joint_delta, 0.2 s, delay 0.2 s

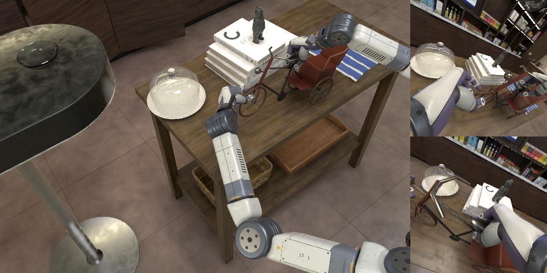R joints 85 24 -60 67 58 -73 43, 749 -124 205, 6 25 -97, 100 -2 5, 0, tips 18 35 124, 24 52 125, 5 46 120, -12 48 122, -28 50 110. L joints 64 26 -39 67 86 -49 40, 745 78 201, 0 -91 -42, -100 -1 1, 9, tips 14 -30 125, 15 -64 126, 7 -43 67, -10 -42 60, -22 -41 55. Torso joints 645. Base. Camera 68 659 1064, 55 -33 -77, -58 -81 -7

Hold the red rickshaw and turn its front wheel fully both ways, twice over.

R496505501508496508501500t501526489i495484493m500501501r500500500l500500500 L373469623426662524289501t500501500i500500500m500500503r500501505l500500503
